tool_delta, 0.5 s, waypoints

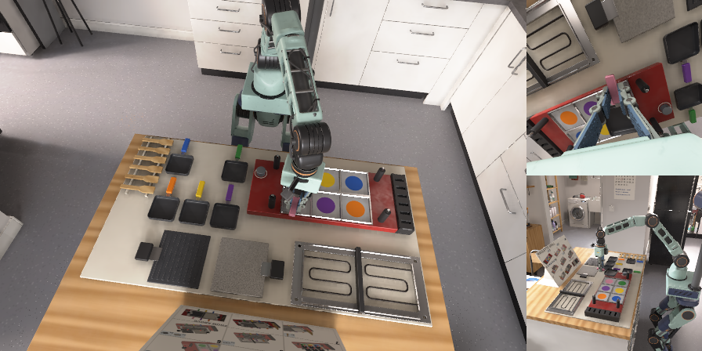R 118 758 432, 0 100 1, -96 -1 27, 16. Base. Camera 892, 3 82 57, 100 -4 0

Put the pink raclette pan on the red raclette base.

R510483542500500483492 B500500500
